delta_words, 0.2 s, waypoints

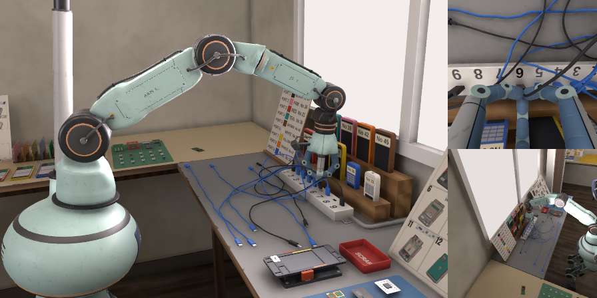R 264 447 1142, -8 100 6, 23 -4 97, 1, tips 0 -6 133, 6 7 134, -8 5 131. Base. Camera 515, -1 29 96, 100 4 0

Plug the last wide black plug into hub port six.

R right 5 down 2 close 1t500504497i495493495m501499499 B500500500
